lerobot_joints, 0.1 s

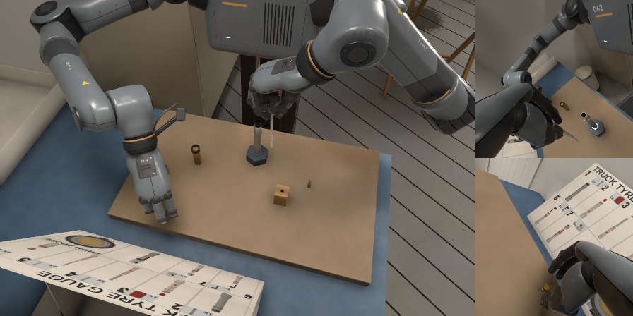R joints 54 65 -51 107 -113 58 -157, 552 -91 63, 2 1 -100, 86 50 2, 35, tips 17 21 124, 26 73 125, 6 73 125, -13 40 67. L joints 47 54 -8 130 111 -97 -14, 405 97 250, 1 -2 -100, 6 100 -2, 2, tips 17 -37 123, 24 -55 125, 6 -55 125, -13 -40 60. Torso joints 567. Camera 851 171 726, -55 -18 -81, -28 96 -3
{"right_j1.pos": 54.4, "right_j2.pos": 64.5, "right_j3.pos": -50.7, "right_j4.pos": 106.5, "right_j5.pos": -112.8, "right_j6.pos": 58.3, "right_j7.pos": -156.6, "right_grip.pos": 37, "right_thumb_x.pos": 16.6, "right_thumb_y.pos": 20.9, "right_thumb_z.pos": 123.6, "right_index_x.pos": 25.9, "right_index_y.pos": 72.7, "right_index_z.pos": 124.8, "right_middle_x.pos": 5.6, "right_middle_y.pos": 72.9, "right_middle_z.pos": 124.6, "right_ring_x.pos": -13.1, "right_ring_y.pos": 40.5, "right_ring_z.pos": 66.6, "left_j1.pos": 46.7, "left_j2.pos": 53.9, "left_j3.pos": -7.7, "left_j4.pos": 130.2, "left_j5.pos": 110.9, "left_j6.pos": -96.7, "left_j7.pos": -13.7, "left_grip.pos": 2, "left_thumb_x.pos": 17.2, "left_thumb_y.pos": -36.6, "left_thumb_z.pos": 123.5, "left_index_x.pos": 24.2, "left_index_y.pos": -55.2, "left_index_z.pos": 124.8, "left_middle_x.pos": 5.6, "left_middle_y.pos": -55.1, "left_middle_z.pos": 124.8, "left_ring_x.pos": -13.2, "left_ring_y.pos": -40.2, "left_ring_z.pos": 59.6, "t1.pos": 566.6}

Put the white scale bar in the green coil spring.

{"right_j1.pos": 54.4, "right_j2.pos": 64.5, "right_j3.pos": -50.7, "right_j4.pos": 106.5, "right_j5.pos": -112.8, "right_j6.pos": 58.3, "right_j7.pos": -156.6, "right_grip.pos": 37, "right_thumb_x.pos": 16.7, "right_thumb_y.pos": 20.7, "right_thumb_z.pos": 123.6, "right_index_x.pos": 25.4, "right_index_y.pos": 72.8, "right_index_z.pos": 124.7, "right_middle_x.pos": 5.6, "right_middle_y.pos": 72.9, "right_middle_z.pos": 124.5, "right_ring_x.pos": -13.2, "right_ring_y.pos": 40.3, "right_ring_z.pos": 66.3, "left_j1.pos": 51.2, "left_j2.pos": 51.4, "left_j3.pos": -9.1, "left_j4.pos": 131.8, "left_j5.pos": 115.0, "left_j6.pos": -97.6, "left_j7.pos": -11.5, "left_grip.pos": 0, "left_thumb_x.pos": 17.6, "left_thumb_y.pos": -44.0, "left_thumb_z.pos": 121.3, "left_index_x.pos": 24.3, "left_index_y.pos": -50.9, "left_index_z.pos": 123.4, "left_middle_x.pos": 5.6, "left_middle_y.pos": -50.9, "left_middle_z.pos": 122.9, "left_ring_x.pos": -13.2, "left_ring_y.pos": -41.2, "left_ring_z.pos": 58.0, "t1.pos": 566.6}
